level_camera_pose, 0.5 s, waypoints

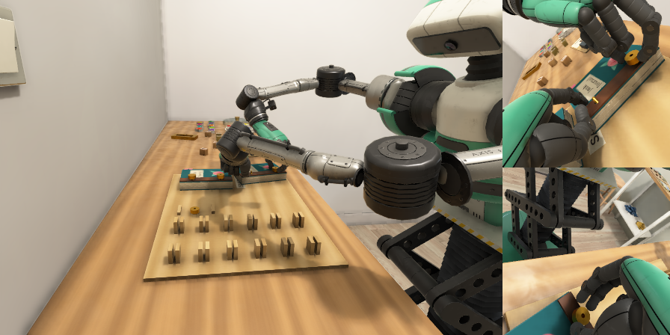R 83 279 842, 2 100 -3, 75 -4 -66, 21, tips 15 30 123, 23 67 124, 6 66 124, -10 40 65, -22 39 59. L -21 308 766, -1 96 26, 4 26 -96, 0, tips 33 -78 95, 29 -110 121, 5 -40 64, -10 -37 58, -22 -38 54. Base. Camera 330, 1 32 95, 100 -3 0
R521570460502600497575496434021t500500500i500500500m500500500r500500500l500500500 L495577441499596526504526404000t500500500i500500500m500500500r500500500l500500500 B500500500

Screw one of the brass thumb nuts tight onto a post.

R521570461502600497575496434031t500492502i500501501m500504502l501499501 L495579441499597524503524403000t501500500i500515504 B500501500
